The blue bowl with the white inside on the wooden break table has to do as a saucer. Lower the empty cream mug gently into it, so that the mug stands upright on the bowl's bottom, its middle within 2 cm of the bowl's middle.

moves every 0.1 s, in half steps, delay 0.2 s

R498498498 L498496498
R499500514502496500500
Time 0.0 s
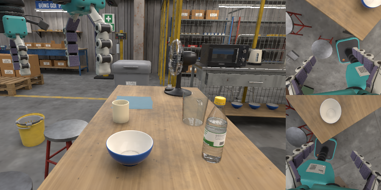C517 R474516340500600500567500425116e413418260 L407527391500600500567500426116e348416319

R500504538506492498500
R503512574510484497500 L500498498
R503520606514478493500
R506528629517472491500
R505532639519468491500
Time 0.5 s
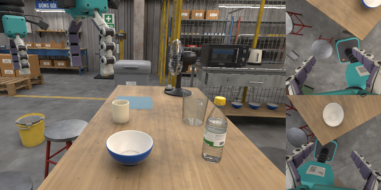C517 R475518349501600504572502430116e416419265 L407527391500600500567500426116e348416319

R505536643519468491500
R505538643520468493500
R503540642520468493500
R505542641521468491500
R503546638521468491500
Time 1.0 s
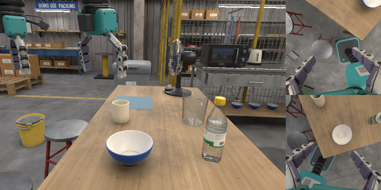C517 R476526381504598518586505450116e424425282 L407527391500600500567500426116e348416319

R505550639523468491500
R504554636523468491500
R506558635523468491500
R506562633521468491500
R504566630521468491500
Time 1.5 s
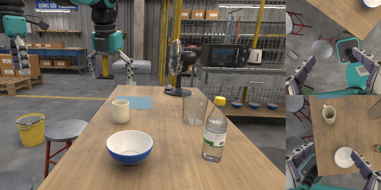C517 R477536406505595530595505469116e430437299 L407527391500600500567500426116e348416319

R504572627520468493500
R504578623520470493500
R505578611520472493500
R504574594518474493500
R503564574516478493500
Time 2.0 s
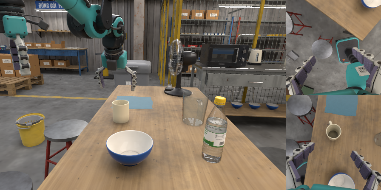C517 R478553434501590544600503493116e435456315 L407527391500600500567500426116e348416319

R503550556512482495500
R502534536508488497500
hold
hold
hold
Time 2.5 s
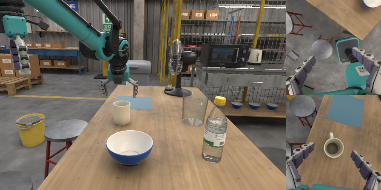C517 R479562444498587549600500503116e438470322 L407527391500600500567500426116e348416319

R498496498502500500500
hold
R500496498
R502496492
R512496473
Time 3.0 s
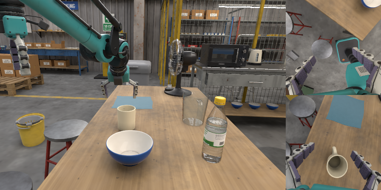C517 R478562444498587550600500503116e438470322 L407527391500600500567500426116e348416319

R521496447
R533496424
R538496410
R535496416
R526496432
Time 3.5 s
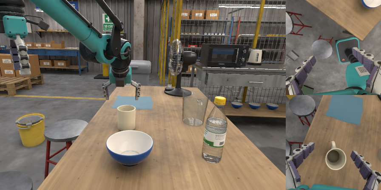C517 R484562432498586550600500503116e440463317 L407527391500600500567500426116e348416319

R517496457
hold
hold
hold
hold
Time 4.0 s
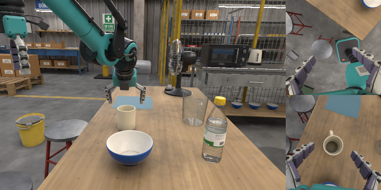C517 R486562425498586550600500503116e442459314 L407527391500600500567500426116e348416319

hold
hold
R500494496
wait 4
R497524510
R499554522
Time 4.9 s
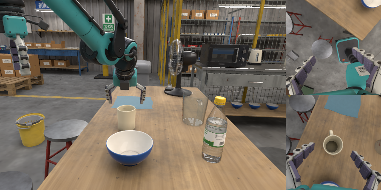C517 R487562425498587550600500503116e442458313 L407527391500600500567500426116e348416319

R498572530
R498572530
R499558524
R497540516 L498496496
R500522508
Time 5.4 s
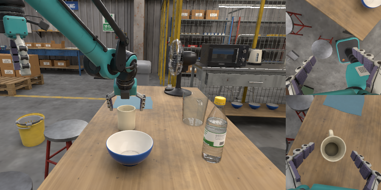C517 R486574431498587550600500503116e443469319 L407527391500600500567500426116e348416319

hold
hold
R498498498500500500460
R498496498500500500460
R498496498500500500460
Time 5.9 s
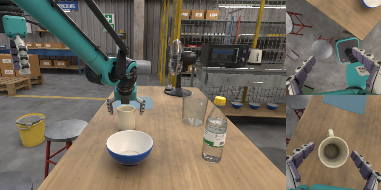C517 R486578432498587550600500503116e444472320 L407527391500600500567500426116e348416318

R500496498500500500460
R500496498500500500460
R500496498500500500490
R500496498500500500490
R500496498500500500490
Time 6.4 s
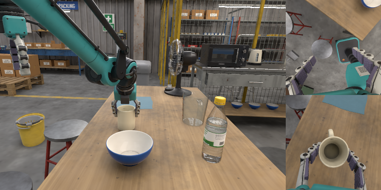C517 R486578432498587550600500503077e444472320 L407527391500600500567500426116e348416319

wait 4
R500482498
R500466498
R500440494
R501420486
R504402466
R507396444
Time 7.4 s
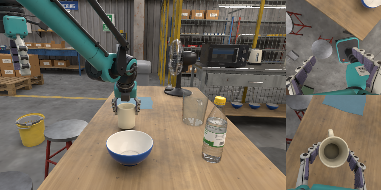C517 R486573432498587550600500503077e443468319 L407527391500600500567500426116e348416318

R511406417502500500500
R514424397
R517446381
R518460373
R518474369
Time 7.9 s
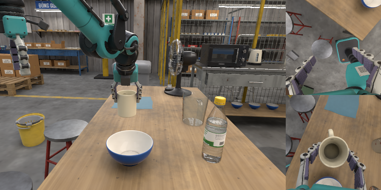C517 R489554416498586550600500503077e441449307 L407527391500600500567500426116e348416319

R518482367
R518490367
R516498369
R516504379
R515510395
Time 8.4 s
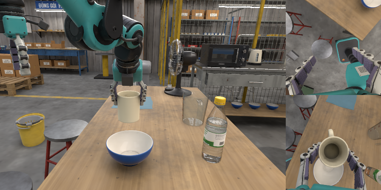C517 R492551390498586551600500503077e441438293 L407527391500600500567500426116e348416319

R511518419
R507522444
R504516468
hold
hold
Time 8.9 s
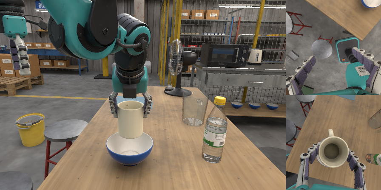C517 R494555374498586551600500503077e442435287 L407527391500600500567500426116e348416319

hold
hold
R498510498
R498526498502500500500
R496542500504500500500
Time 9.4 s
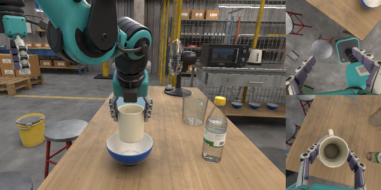C517 R495556374498586550600500503077e443436288 L407527391500600500567500426116e348416319

R498552500506500502500
R498556500
R498558498504500502500
R498550498
R498540498502500500500
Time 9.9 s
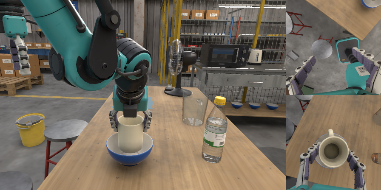C517 R494568374497585553600501503077e448442292 L407527391500600500567500426116e348416319

R498528500502500500500
R498520500
R498514500
R498508498
hold
